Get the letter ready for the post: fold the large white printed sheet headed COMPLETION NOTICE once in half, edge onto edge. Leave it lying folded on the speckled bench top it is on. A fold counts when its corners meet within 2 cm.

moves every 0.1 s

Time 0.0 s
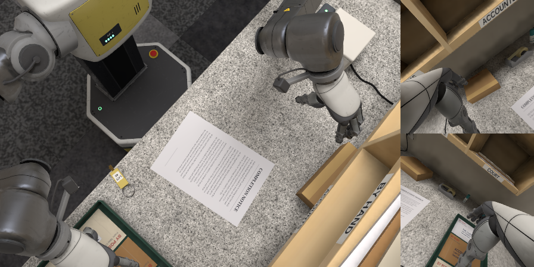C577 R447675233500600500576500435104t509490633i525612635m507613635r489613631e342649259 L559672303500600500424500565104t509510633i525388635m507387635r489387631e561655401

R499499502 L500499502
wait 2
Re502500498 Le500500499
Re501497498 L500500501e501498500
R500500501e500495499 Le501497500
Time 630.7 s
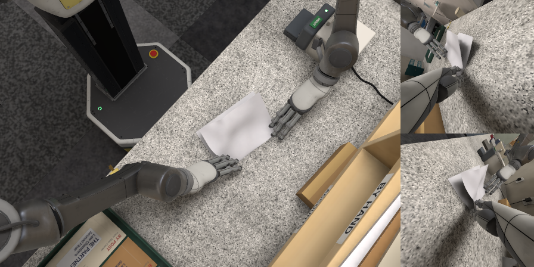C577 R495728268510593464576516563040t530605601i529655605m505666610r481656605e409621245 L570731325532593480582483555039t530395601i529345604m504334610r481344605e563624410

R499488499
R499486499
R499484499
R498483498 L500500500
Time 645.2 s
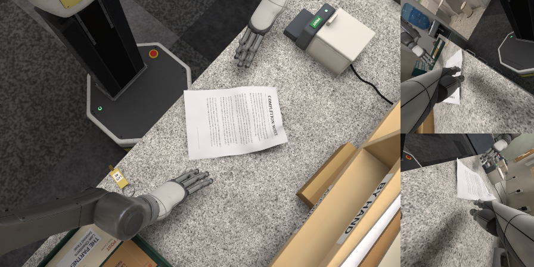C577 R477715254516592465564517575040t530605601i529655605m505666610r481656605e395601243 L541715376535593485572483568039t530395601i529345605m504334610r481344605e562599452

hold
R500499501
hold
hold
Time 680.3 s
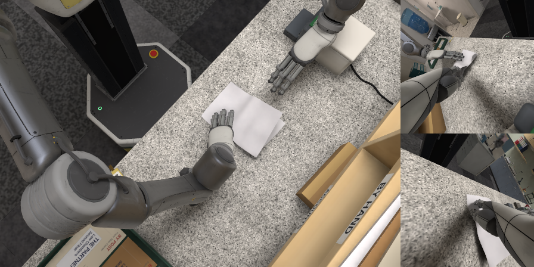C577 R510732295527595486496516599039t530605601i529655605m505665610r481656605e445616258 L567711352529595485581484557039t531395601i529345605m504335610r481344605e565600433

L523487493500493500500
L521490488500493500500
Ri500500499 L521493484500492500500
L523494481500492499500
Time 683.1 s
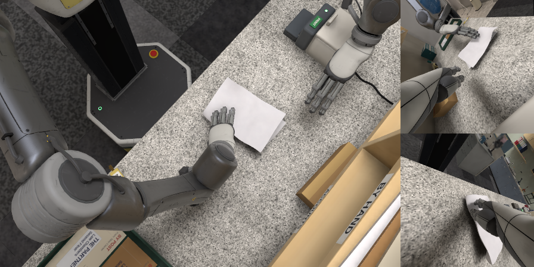C577 R510726295527595486496516599039t530605601i529655604m505665610r481656605e445611258 L586707340531595491568484571039t531395601i529345605m504335610r481344605e565601423

R498491500
R499491500
R499490500
R499489500
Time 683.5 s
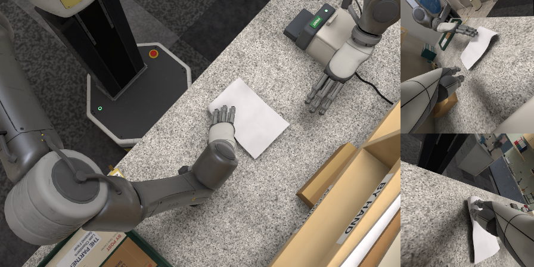C577 R510722295527595486496516599040t530605601i529655604m505665610r481656605e444608257 L586707340531595491568484571039t531395601i529345605m504335610r481344605e565601423

R499489500
R499489500
R499491500
hold
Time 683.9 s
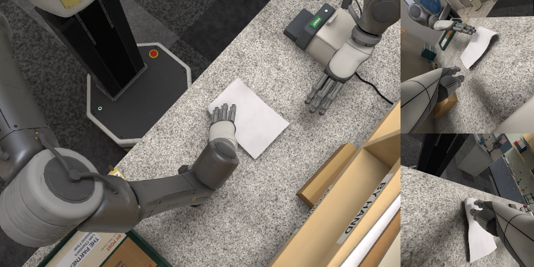C577 R510718295527595486496516599040t530605601i529655604m505665610r481656605e444605257 L586707340531595491568484571039t531395601i529345605m504335610r481344605e565601423

hold
R498499500
hold
hold
R494492495500502500500 L493497512500499500500
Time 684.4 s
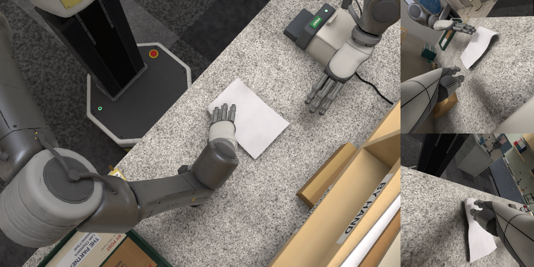C577 R510718295527595486496516599040t530605601i529655604m505665610r481656605e444604257 L586707340531595491568484571039t531395601i529345605m504335610r481344605e565601423

R489485489500503500500 L488496524500498500500
R485482486500503500500 L485496530500497500500
R484483485500504500500 L484496529500497500500
R483486482500505500500 L484497527500498500500
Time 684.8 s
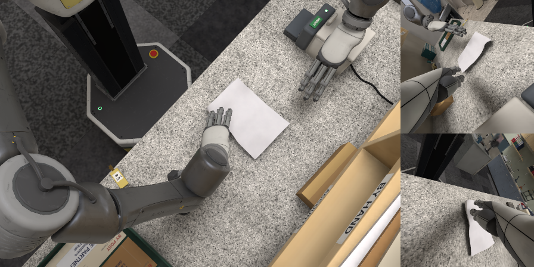C577 R505712290526595484501516599040t530605601i529655604m505665610r481656605e437599254 L581706351532595492565484574039t531395601i529345605m504335610r481344605e564597434

R482488481500506500500 L483498526500498500500
R479489480500508500500 L482499525500497500500
R476490480500511500500 L481499525
R472491480500512500500 L479499524501498501500
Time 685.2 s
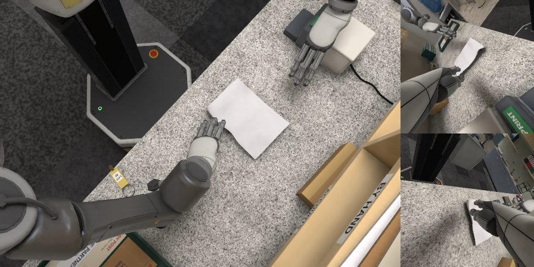C577 R497707281524595481513516598040t530605601i529655604m505665610r481656605e426594250 L574706362532594493563484576039t531395601i529345605m504335610r481344605e563594444

R470491479500511500500 L478499522500497501500
R468491479500511500500 L477500520500496500500
R466492478500511500500 L477502520500495500500
R463493478500511500500 L477504520500495500500
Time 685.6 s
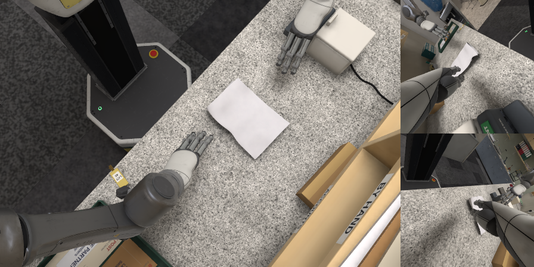C577 R484704272521595478529516594040t530605601i529655604m505665610r481656605e410590246 L565706371532595495558484580039t531395601i529345605m504335610r481344605e561591451

R459495477500512501500e453501495 L476505521501495500500
R457496477500512501500e447507496 L476506521501495500500
R459497476500511500500e448509499 L477506519500495500500
R473498485e469506501 L485504512
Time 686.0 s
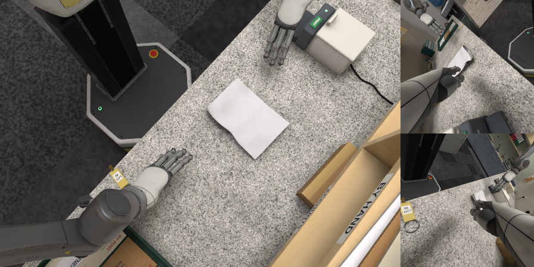C577 R467702261517595475544516588039t530605601i529655604m505665610r481656605e388591245 L555709379533594498552484584039t531395601i529345605m504335610r481344605e559591456

R490499495500502500500e489503500 L494501505
Re501503499
hold
R500500501
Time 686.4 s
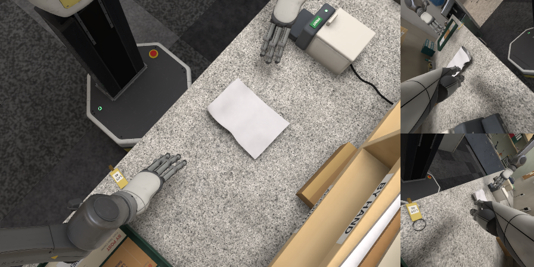C577 R464702260516595475546516588039t530605601i529655605m505665610r481656605e384592245 L554710380533595498552484584039t531395601i529345605m504335610r481344605e559592457

L499499501500499500500
L500500501500493500500
L502501501500487500500
L504501500500484500500
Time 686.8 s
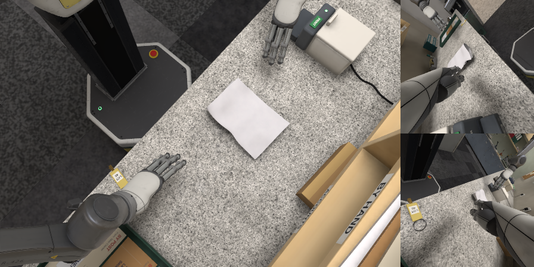C577 R464702260516595474546516588039t530605601i529655605m505665610r481656605e384592245 L554710380532595501543484589039t531395601i529345605m504335610r481344605e559592456

L504502500500483500500
L503502500500483500500
L503501500500484499500e502505498
L504501500500484499500
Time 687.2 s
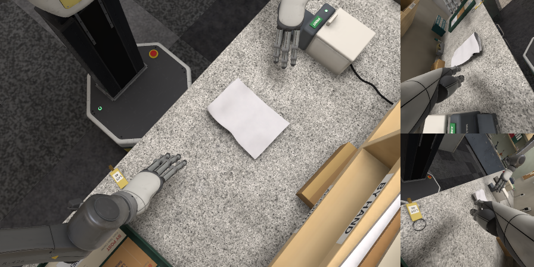C577 R464702260516595475546516588039t530605601i529655605m505665610r481656605e384592245 L556711380531595510520484597039t531395601i529345605m504335610r481344605e560592455

L504502501499484500500e501511503
L503501501499484500500e500514505
L503501501500485500500
L502501501500490499500e501509500
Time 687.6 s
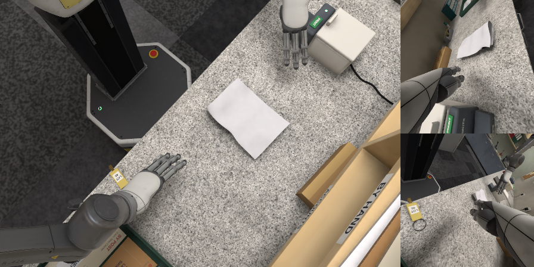C577 R464702260516595474546516588039t530605601i529655605m505665610r481656605e384592245 L558712381527595516497484599039t531395601i529345605m504335610r481344605e560596456

hold
hold
hold
R507501517499504500500 L491493486502504499500e504500483
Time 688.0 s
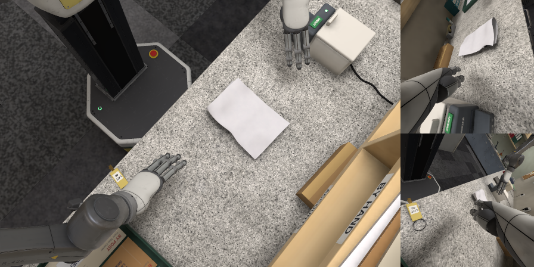C577 R464702260516595475546516588039t530605601i529655605m505665610r481656605e384592245 L558712381528595517494484599039t531395601i529345605m504335610r481344605e560598457

R516503533498508500500e531495499 L483487471504508498500e508498470
R520505540498509501500 L480486464506510497500e509499463
R519506538499509500500 L481488465506510497500e507503463
R518506536499510500500 L481490468505510497500e506504466
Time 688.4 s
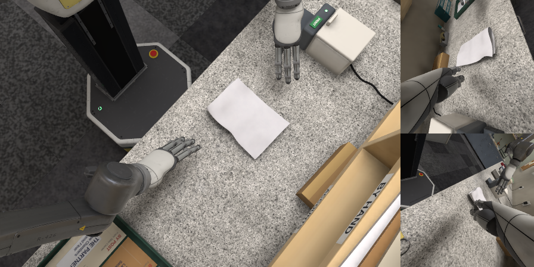C577 R472705274512595470556518581039t530605601i529655605m505665610r481656605e401587246 L552707367533592520505476597039t530395601i529345605m504335610r481344605e563598444

R516505535499510500500 L481491470505510497500e504503462
R516505533499509499500e547497510 L482494471505509497500e503498457
R515507529499508499500e534508507 L484496472505509497500e500494454
R512509524499508500500e530511506 L484498472504508497500e498495456
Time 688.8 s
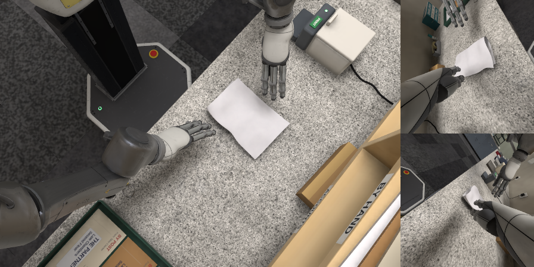C577 R479707287508594467567519571039t530605601i529655605m505665610r481656605e422584251 L545705355540589522518469593039t530395601i529345605m504335610r481344605e565597427

R513509523499508500500e530513507 L485500472503507497500e497498459
R514509522e525516506 L486502474502507498500e496500462
R514510521e519519504 L487505476502507498500e495502464
R513510519500500499500e514521502 L488507477502507498500e493505465
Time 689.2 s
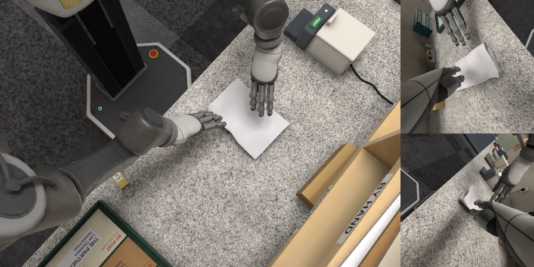C577 R484712296504594466572521566039t530605601i529655605m505665610r481656605e433590253 L540706343545586522526464590039t530395601i529345605m504335610r481344605e563597410

R512511517e512522501 L489509477502507498500e492505466
R511512515e510524501 L489511478502507498500
R510512514e506524499 L490512480502507498500
R506512509e502522498 L493512487
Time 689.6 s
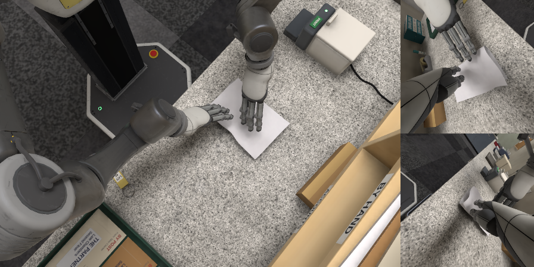C577 R489717302505594466572520566039t530605601i529655605m505665610r481656605e438599254 L536711334550584520534459585039t530395601i529345605m504335610r481344605e560599397

R501511504e498518497 L497510495
R499510501e494516495 L498509500
R498508500e493516496 L499508501
R498507499e496512498 L499507501
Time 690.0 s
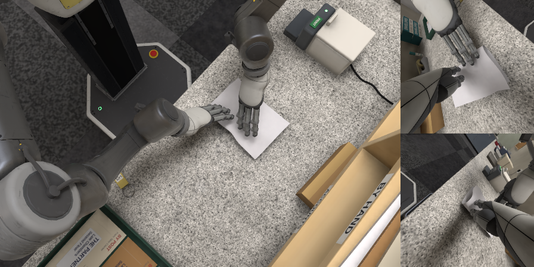C577 R490722303505594466572520566039t530605601i529655605m505665610r481656605e436606253 L535715332551584520534459585039t530395601i529345605m504335610r481344605e559603395

R498507499e497508497 L498507500
R497506499e498507499 L498507500
R496505499e497506498 L499506500
R496504499e496506497 L499504500500500499500
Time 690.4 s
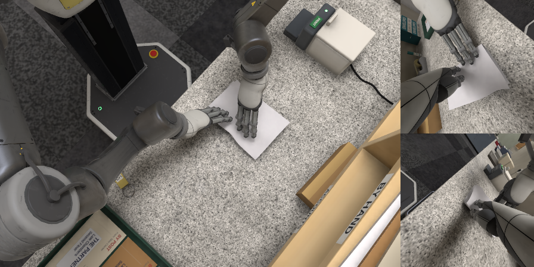C577 R489725302505594466572520566039t530605601i529655605m505665610r481656605e435609252 L535718332550584520534459585039t530395601i529345605m504335610r481344605e559606394

R496504499 L498504500
R496505499 L497505500
R497503498 L498504500
R498504499 L498504500
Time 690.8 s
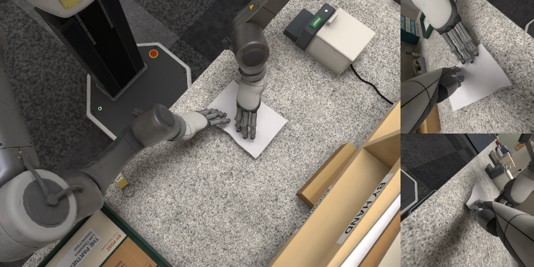C577 R488727301505594466572520566039t530605601i529655605m505665610r481656605e433611251 L534720331551584520534459585039t530395601i529345605m504335610r481344605e559608393

R498504499 L498504500
R497504500 L498504500
R497504500 L499504500
R498504500 L499504500
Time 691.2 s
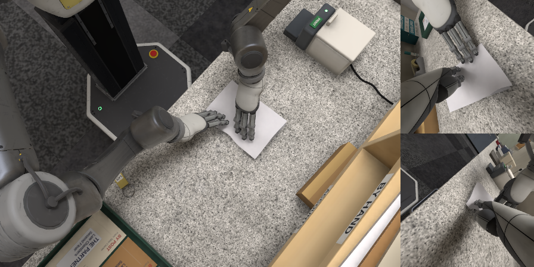C577 R487729301505594466572520566039t530605601i529655605m505665610r481656605e432613251 L534722331551584520534459585039t530395601i529345605m504335610r481344605e559610392

R498503499 L498504500
R498503500 L498504500
R498503500 L498504500
R498502500
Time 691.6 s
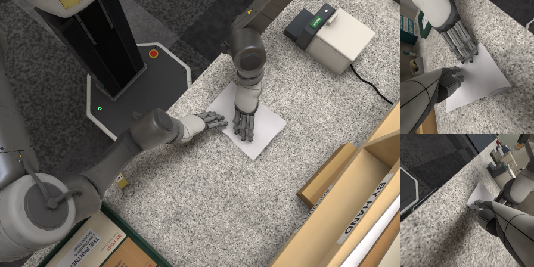C577 R486730300505594466572520566040t530605601i529655604m505665610r481656605e431615251 L533724331551584520534459585039t530395601i529345605m504335610r481344605e559612392

hold
hold
hold
hold
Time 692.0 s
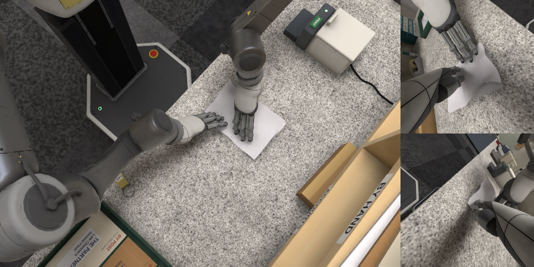C577 R486731300505594466572520566040t530605601i529655604m505665610r481656605e431615251 L533725331551584520534459585039t530395601i529345604m504335610r481344605e559612392

hold
L500500501
L501500501i500501500
hold
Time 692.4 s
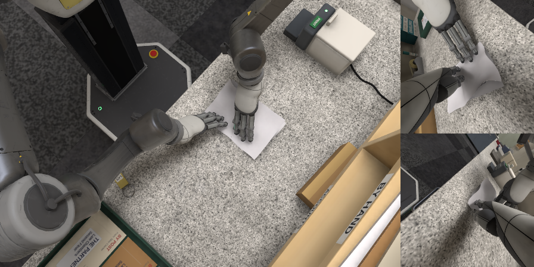C577 R486731300505594466572520566040t530605601i529655604m505665610r481656605e431615251 L534725331551584520534459585039t530395601i529345605m504335610r481344605e559612392

hold
hold
hold
L499499501
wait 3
R500498501
R500496501
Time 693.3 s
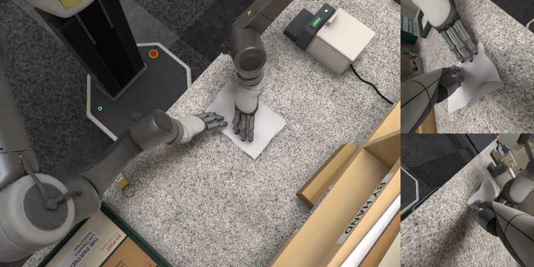C577 R486730300505594466572520566040t530605601i529655604m505665610r481656605e431615251 L534725331551584520534459585039t530395601i529346604m504335610r481344605e559612392

R499495501
R499496501 Li500500501
R499496501
R499495501 Li500499500
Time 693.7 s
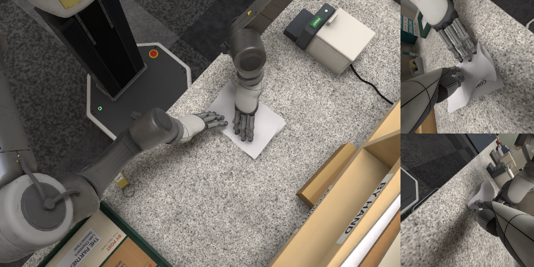C577 R486729300505594466572520566040t530605601i529655604m505665610r481656605e431613250 L534725331551584520534459585039t530395601i529345605m504335610r481344605e559612392

R499494501
R499493501
R499492500
R499492500
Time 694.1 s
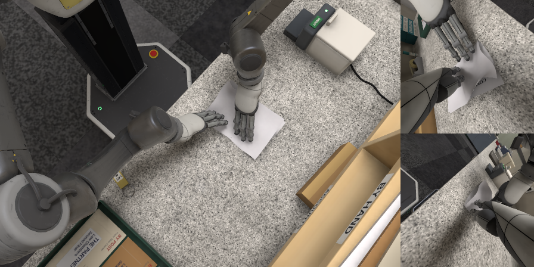C577 R486726300505594466572520566040t530605601i529655604m505665610r481656605e431611250 L534725331551584520534459585039t530395601i529344604m504335610r481344605e559612392

R499491500 Li500500499
R499490500
R499489499e495493498 Li501501500
R498489499e493494497
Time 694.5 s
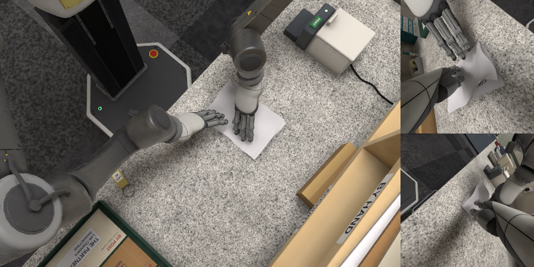C577 R486722300505594466572520566040t530605601i529655604m505665610r481656605e429608250 L534725331551584520534459585039t530395601i529345604m504335610r481344605e559612392

R497489499e496492499 Li500500501
R497488497e496489499 Li500500501
R493489494e486493495
R490487489e479494494
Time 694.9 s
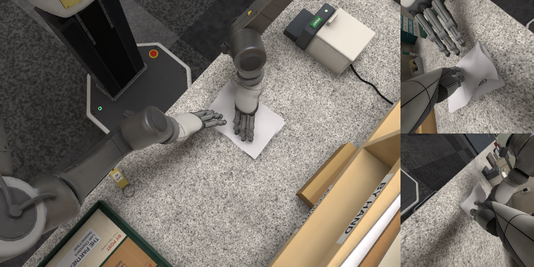C577 R484717297505594466572520566040t530605601i529655604m505665610r481656605e425604248 L534725331551584520534459585039t530395601i529345605m504335610r481344605e559612392

R485488484e474492493
R482487480e469490493
R479487477e464489493
R479487478e467486495
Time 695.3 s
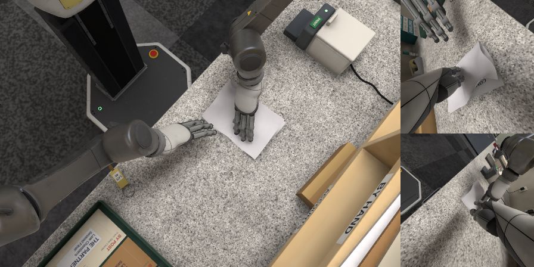C577 R476712288505594466572520566040t530605601i529655604m505665610r481656605e412600245 L534725331551584520534459585039t530395601i529345605m504335610r481344605e559612392

R486492486e481490498
Re496497500
hold
R501499502 Li500501500
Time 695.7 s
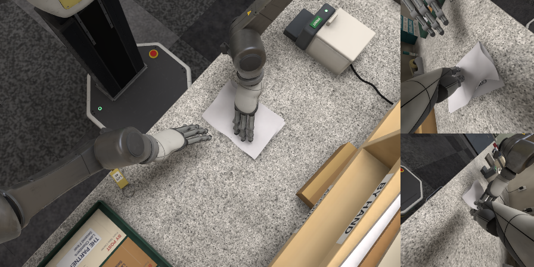C577 R474711286505594466572520566040t530605601i529655604m505665610r481656605e406598244 L534725331551584520534459585039t530395601i529345605m504335610r481344605e559612392

hold
hold
hold
R500498502
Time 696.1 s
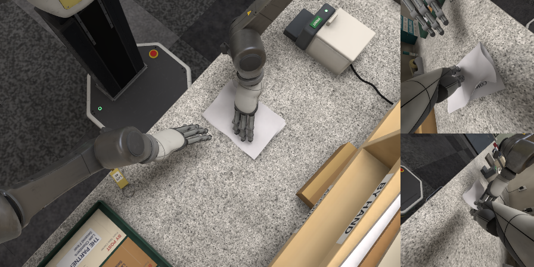C577 R474711286505594466572520566040t530605601i529655604m505665610r481656605e406598244 L533725330551584520534459585039t530395601i529346605m504335610r481344605e559612392

Li500499500
R500499501
hold
hold
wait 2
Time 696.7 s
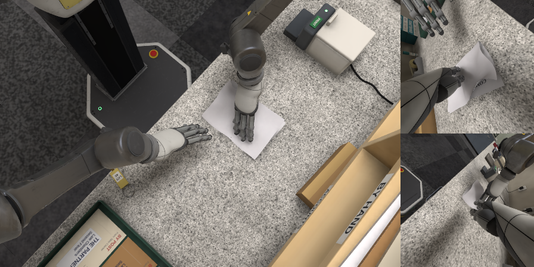C577 R474711286505594466572520566040t530605601i529655604m505665610r481656605e406598244 L534725331551584520534459585039t530395601i529345605m504335610r481344605e559612392

hold
L500498501
L500497501
L500496501
L499496502
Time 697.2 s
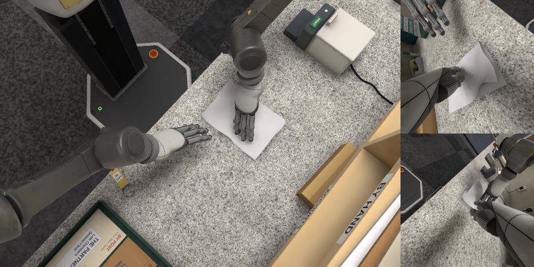C577 R474711286505594466572520566040t530605601i529655604m505665610r481656605e406598244 L534724331551584520534459585039t530395601i529345605m504335610r481344605e559612392

L499496502
L500496501
L500496501
L499495501
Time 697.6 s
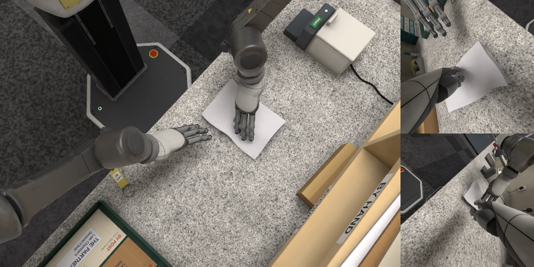C577 R474711286505594466572520566040t530605601i529655604m505665610r481656605e406598244 L534722331551584520534459585039t530395601i529345605m504335610r481344605e559610392

L499495501
L500495501
L500494501
L500493501
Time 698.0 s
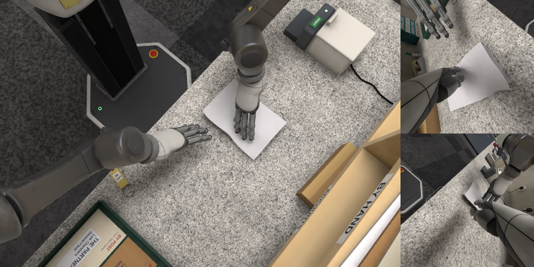C577 R474711286505594466572520566040t530605601i529655604m505665610r481656605e406598244 L534720331551584520534459585039t530395601i529345605m504335610r481344605e559609392

L499492501
L499491501
L499490501
L500489502
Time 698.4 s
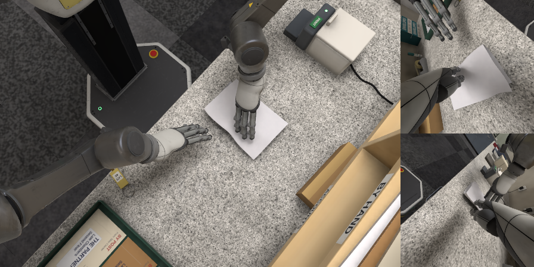C577 R474711286505594466572520566040t530605601i529655604m505665610r481656605e406598244 L533717331551584520534459585039t530395601i529345605m504335610r481344605e559606393

L500488502
L500488501
L500486502e499486500
L501484502e499484501
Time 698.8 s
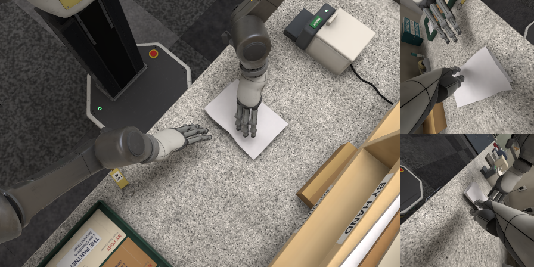C577 R474711286505594466572520566040t530605601i529655604m505665610r481656605e406598244 L534711331551584520534459585039t530395601i529345605m504335610r481344605e559601394

L501482503e498483501
L500483503
L501488502
hold
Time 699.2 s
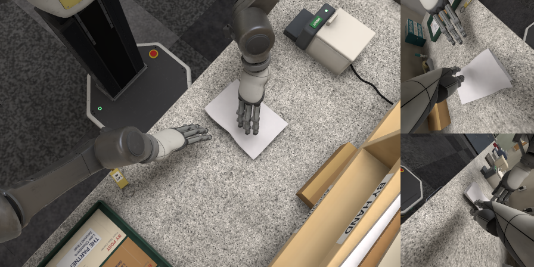C577 R474711286505594466572520566040t530605601i529655604m505665610r481656605e406598244 L534706331551584520534459585039t530395601i529345605m504335610r481344605e559595395

hold
hold
R509500512 L513497507498504502500
R518501522 L528494513497507504500
R523502527 L537494517496508506500
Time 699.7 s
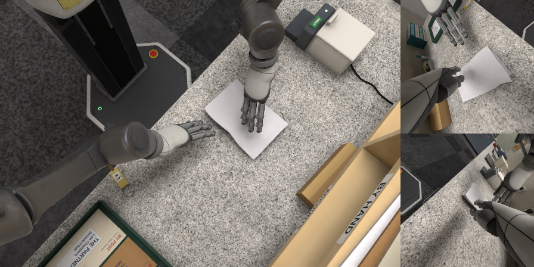C577 R477711290505594466572520566040t530605601i529655604m505665610r481656605e412599245 L539705333550585516539462584039t530395601i529345605m504335610r481344605e561593402

R522503525 L537495515496508506500
R519505522 L535496512496508505500
R515506519 L534497510496508505500
R515507518 L534498508496507505500
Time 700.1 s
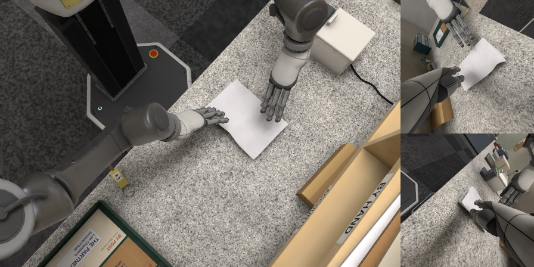C577 R486713299505594466572520566040t530605601i529655604m505665610r481656605e424603248 L555704338544590504552471580039t530395601i529345605m504335610r481344605e563590416

R515509517 L534499507497506504500
R514510515e523511508 L535501506498505504500e498494497
R511511513 L535502504499505504500e495488483
R506509508 L532503503499504503500e493489475
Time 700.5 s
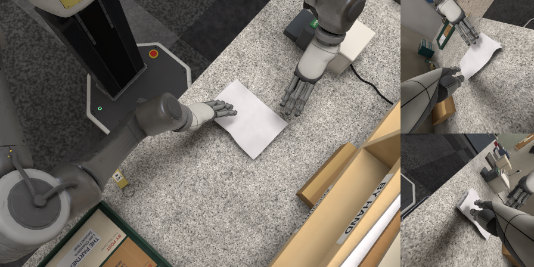C577 R492718306505594466572521566040t530605601i529655604m505665610r481656605e433608251 L569705340537593498561478576039t530395601i529345605m504335610r481344605e562585417

R501508503 L531501499498504502500e497499480
R498507501 L530503500498505503500e501511489
R498508500 L531506501498507506500e503521489
R499508500 L522505499497507507500e504523490
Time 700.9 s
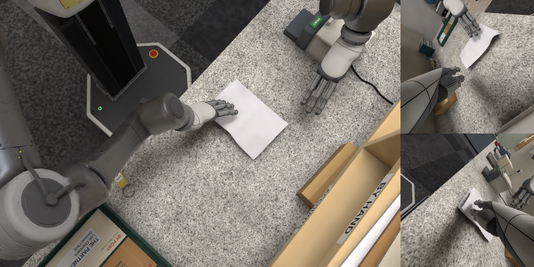C577 R493721306505594466572520566040t530605601i529655604m505665610r481656605e434612252 L584706342537593496563478574039t530395601i529345605m504335610r481344605e562586413

R500508501 L508502495e503517491
R500507501
R498507501
R497507500
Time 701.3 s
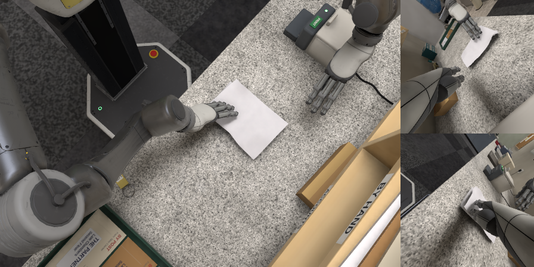C577 R493725306505594466572520566040t530605601i529655604m505665610r481656605e434615252 L587707340532594491567484572039t530395601i529345605m504335610r481344605e562589412

R498506500
R498505500
R497503499
R496501497
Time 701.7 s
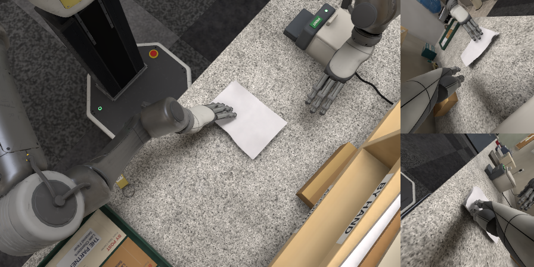C577 R492727306505594466572520566040t530605601i529655604m505665610r481656605e433618252 L587707340532594491567484572039t530395601i529345605m504335610r481344605e562589412

R495499496
R494499497
R494500497
R495500497
